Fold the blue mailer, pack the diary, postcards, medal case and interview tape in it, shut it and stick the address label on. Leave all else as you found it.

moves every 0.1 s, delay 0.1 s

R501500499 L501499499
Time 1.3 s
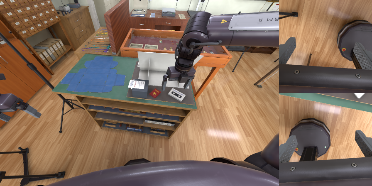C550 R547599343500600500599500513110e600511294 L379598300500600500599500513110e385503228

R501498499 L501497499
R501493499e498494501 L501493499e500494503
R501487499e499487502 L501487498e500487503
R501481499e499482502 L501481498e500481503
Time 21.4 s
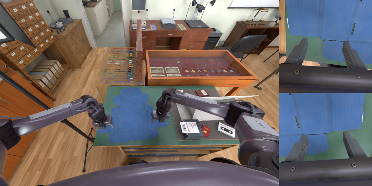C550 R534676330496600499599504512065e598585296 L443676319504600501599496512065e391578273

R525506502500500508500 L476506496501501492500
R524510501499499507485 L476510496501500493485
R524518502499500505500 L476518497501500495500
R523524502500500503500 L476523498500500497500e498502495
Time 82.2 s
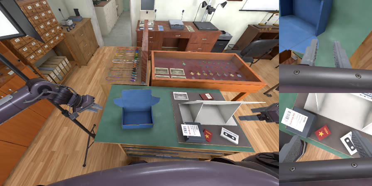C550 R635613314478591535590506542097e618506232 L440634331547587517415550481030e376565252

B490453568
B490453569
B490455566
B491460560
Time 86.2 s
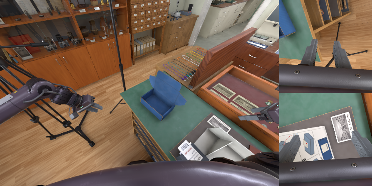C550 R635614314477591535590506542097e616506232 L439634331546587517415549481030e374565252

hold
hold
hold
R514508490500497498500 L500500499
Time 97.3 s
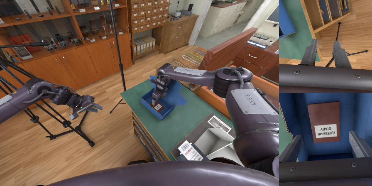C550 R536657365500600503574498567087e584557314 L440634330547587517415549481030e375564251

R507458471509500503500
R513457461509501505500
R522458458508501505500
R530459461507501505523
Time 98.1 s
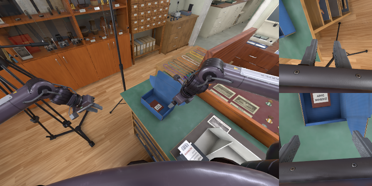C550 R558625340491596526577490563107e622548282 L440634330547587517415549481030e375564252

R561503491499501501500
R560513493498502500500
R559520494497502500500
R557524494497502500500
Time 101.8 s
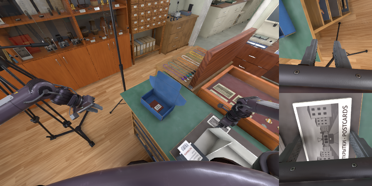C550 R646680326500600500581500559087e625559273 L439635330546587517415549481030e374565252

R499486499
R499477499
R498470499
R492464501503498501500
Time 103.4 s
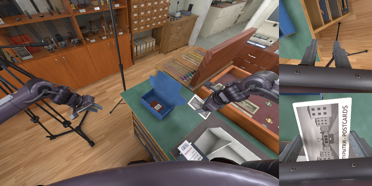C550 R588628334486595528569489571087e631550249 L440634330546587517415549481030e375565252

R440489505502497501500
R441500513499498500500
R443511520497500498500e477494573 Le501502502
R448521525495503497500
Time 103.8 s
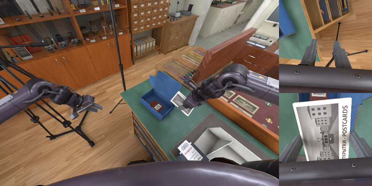C550 R562626338485595529566488574087e628549266 L439634331546587517415549481030e375565253

R454526529494504495500
R459531531493504495500
R464534534492504495500
R471538534490504495500
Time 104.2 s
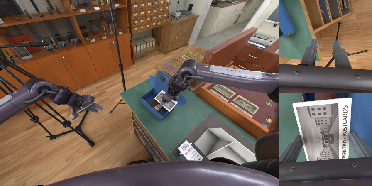C550 R542638352494598519570490571087e610549298 L440634330546587517415549481030e375565251

R477540532489504496500e437512538
R486535523490503498500e446507526
R494526512492502500500e462508515
R500515503495501500500e478508507
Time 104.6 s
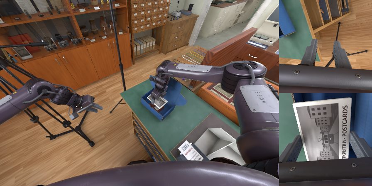C550 R533655364500600503574498568087e584554314 L440634330547587517415549481030e375565251

hold
hold
hold
hold
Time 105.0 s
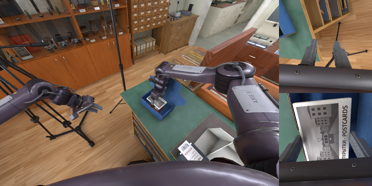C550 R533658365500600500574500567087e579556316 L440634330546587518415549481030e375565251

hold
R501500499
hold
hold
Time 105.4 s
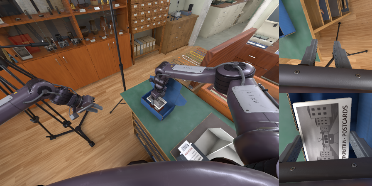C550 R533658365500600500574500567087e579556316 L440634330547587517415549481030e375565251

hold
R503516500
R505532501
R507538501
R506535501
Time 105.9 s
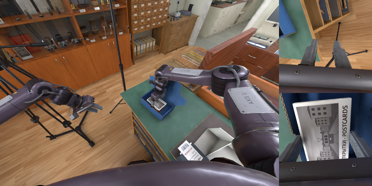C550 R535667365500600500574500567087e576563316 L440634330547587517415549481030e375565251

R504525500
R501514499
R501506498
R501502499500500500513
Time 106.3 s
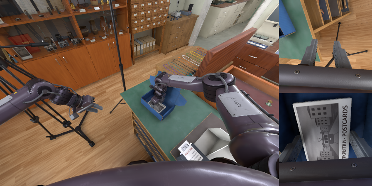C550 R536677366500600500574500567087e574567315 L440634330547587517415549481030e375565251

R501500499
hold
hold
hold
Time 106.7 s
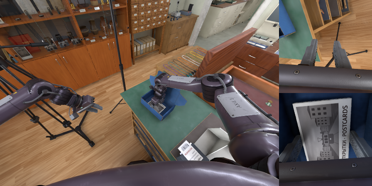C550 R536678366500600500574500567094e573568315 L440634330547587517415549481030e375565251

hold
R501497499
R501483499
R500467499
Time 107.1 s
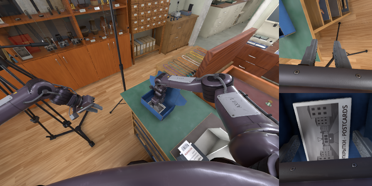C550 R536677366501600500574500567100e575566315 L440634330547587517415549481030e375565251

R501460499e510476502
R501460497501499500500
R502459492505495500500
R504459484508490501477
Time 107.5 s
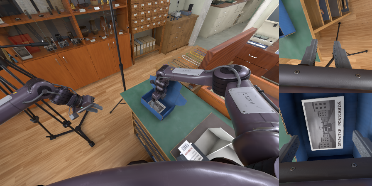C550 R536661366500600501574499568100e580557316 L440634330547587517415549481030e375565251

R510459470508484503500
R518460458507479504500
R527465453505475503500e552481461
R535471455504472500500
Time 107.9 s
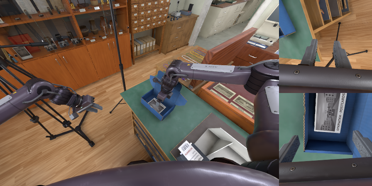C550 R540643354495599513556492582100e601548305 L440634330547587517415549481030e375565251

R541477460506469495500
R543482465507469491500
R532487474506475490500
R518493483504483492500
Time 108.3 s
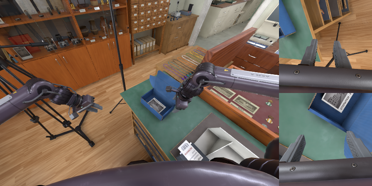C550 R557632337494598520514481597077e620544284 L440634330547587517415549481030e375565252

R508497492502491495500
hold
R500500499
hold
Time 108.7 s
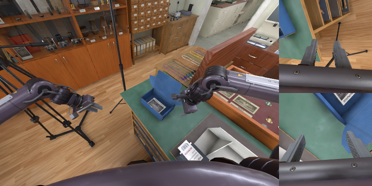C550 R562630333498597523496477597077e624545278 L440634330547587517415549481030e375565252

hold
hold
hold
R501499498
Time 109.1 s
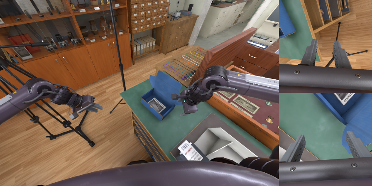C550 R562630332498597523496477597077e624545278 L440634330546587517415549481030e375565252

hold
R500499499
hold
hold
B501502496
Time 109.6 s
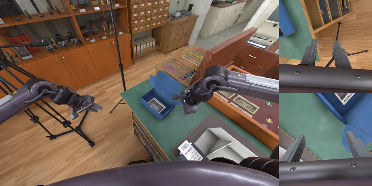C550 R562630332498597523496477597077e624545278 L440634330546587517415549481030e375565252

B505507486
B511514471
B518520457
B523526446
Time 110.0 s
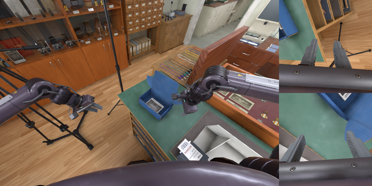C550 R562630333498597523496477597077e623545280 L439634331546587518415549481030e374565253

B526530438
B528532432
B529532430
B528531431
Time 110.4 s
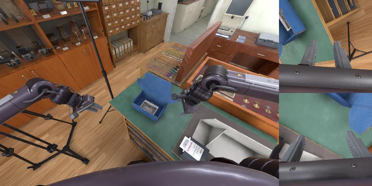C550 R562630332498597523496477597077e625545280 L440634331547587517415549481030e377565247

B525529436
B522525445
B518520456
B512514469
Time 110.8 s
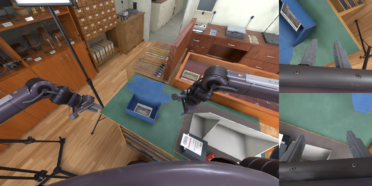C550 R562630332498597523496477597077e625545279 L440634330547587517415549481030e376565248

B506508484
B502504492
B501508486
B503517472
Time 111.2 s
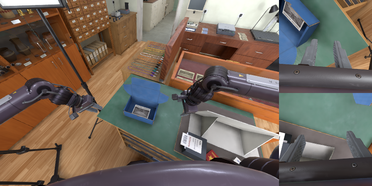C550 R562630332498597523496477597077e624545278 L440634330546587517415549481030e375565251

B506526457
B509533445
B510538437
B511541432
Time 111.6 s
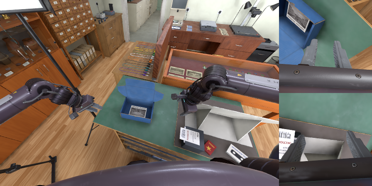C550 R561630333498597523496477597077e624545282 L439634331546587517415549481030e376565249

B511541430
B511539432
B509535438
B508530448
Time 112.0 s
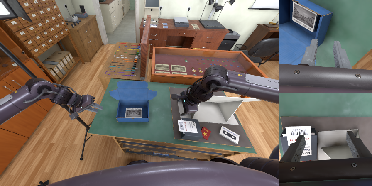C550 R562630332498597523496477597077e625545281 L440634331547587517415549481030e377565249

B506524460
B504516473
B501507487
hold
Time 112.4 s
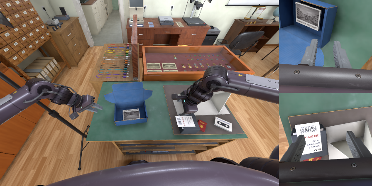C550 R563630332498597523496477597077e625545278 L440634330547587517415550481030e376565251

hold
hold
hold
hold
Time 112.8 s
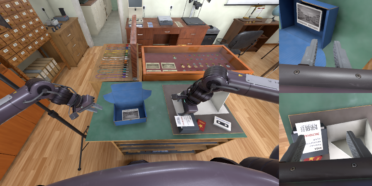C550 R562630332498597523496477597077e623545278 L439634330546587518415549481030e374565252

hold
hold
hold
hold
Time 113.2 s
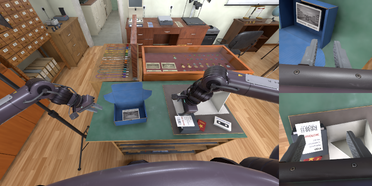C550 R562630332498597523496477597077e624545278 L440634330547587517415549481030e375565252

R517506496501494501500
R534513493501487501500
R545519492500482500500
R552522494498478498500
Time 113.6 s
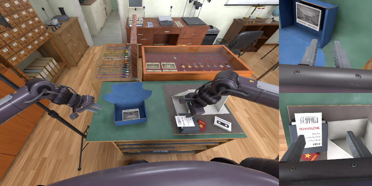C550 R575635330494597522480477595077e629549263 L440634330547587517415549481030e375565252

R554523495496476496500
R553523495495474495500
R551524493494474495500
R549527490493475495500
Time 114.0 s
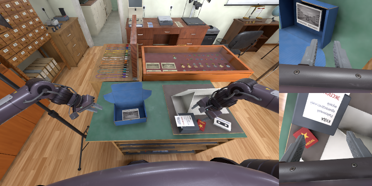C550 R598646328493599512444486582077e631551256 L440634331546587517415549481030e375565252

R541535489493475495500
R530542490494476494500
R516538494496482495500
R505527498498488496500
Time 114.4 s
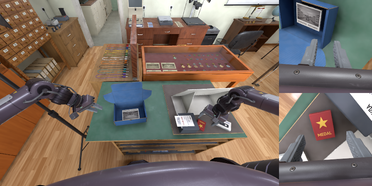C550 R612662325498600501421497561077e629551262 L439634330546587517415549481030e374565252

R500513499
R499503498
R499499498500500500500
hold
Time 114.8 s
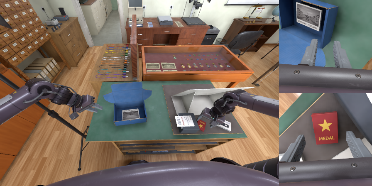C550 R613667325500600500417500555077e628552267 L440634330546587517415549481030e375565252

hold
hold
R499499499
R498499499
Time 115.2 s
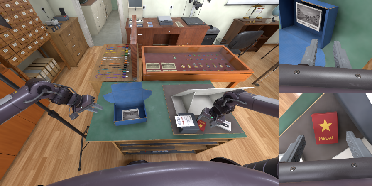C550 R612667325500600500416500555077e628552267 L440634330546587517415549481030e375565252

hold
hold
R499499499
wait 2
R500514500
